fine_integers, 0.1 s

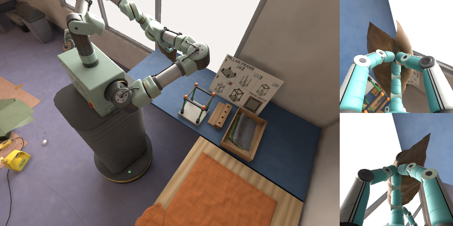R 529 -32 1189, 71 5 -71, -57 64 -52, 1, tips 0 -7 145, 9 6 144, -7 4 144. L 552 140 1189, 70 -10 -71, 68 40 61, 5, tips 0 7 145, 10 -7 144, -11 -7 144. Base. Camera -172 -639 1875, 42 33 -85, 71 -70 7
52918,-3215,118869,-10369,21490,-3685,114,0,-669,14497,937,633,14440,-674,374,14391,55186,13959,118940,13507,19887,4371,546,0,702,14485,986,-686,14386,-1094,-732,14387,0,0,0

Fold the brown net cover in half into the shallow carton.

52880,-3180,118877,-10382,21480,-3686,0,0,-288,14297,542,335,14236,-414,212,14250,55183,13937,118964,13490,19890,4379,0,0,411,14373,827,-495,14298,-865,-462,14235,-628,-2712,-1113
